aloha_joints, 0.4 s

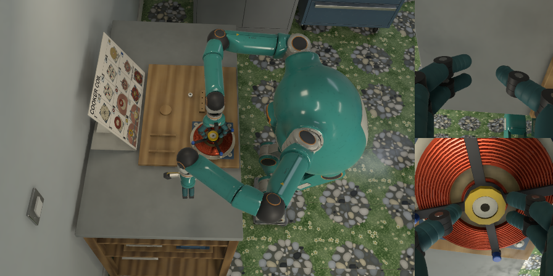R joints 119 29 -76 100 95 -88 -100, 397 81 67, -1 1 -100, -95 -31 1, 47, tips 0 -33 146, 12 32 147, -12 32 147. L joints 132 97 -100 106 -72 87 -49, 471 369 145, -1 0 -100, 12 -99 0, 26, tips 0 22 145, 12 -21 146, -12 -21 146. Torso joints 381. Base. Camera 410 985 1552, 0 -51 -86, -100 -8 4
[2.311, 1.691, -1.743, 1.857, -1.260, 1.517, -0.847, 0.20, 0.000, 0.022, 0.145, 0.012, -0.021, 0.146, -0.012, -0.021, 0.146, 2.081, 0.501, -1.331, 1.754, 1.656, -1.529, -1.752, 0.38, 0.000, -0.033, 0.146, 0.012, 0.032, 0.147, -0.012, 0.032, 0.147, 0.381, 0.000, 0.000, 0.000]

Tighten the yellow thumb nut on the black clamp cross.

[2.309, 1.690, -1.744, 1.855, -1.260, 1.516, -0.848, 0.20, 0.000, 0.022, 0.145, 0.012, -0.021, 0.146, -0.012, -0.021, 0.146, 2.057, 0.490, -1.308, 1.754, 1.633, -1.556, -2.641, 0.38, 0.000, -0.033, 0.146, 0.012, 0.032, 0.147, -0.012, 0.031, 0.147, 0.381, 0.000, 0.000, 0.000]
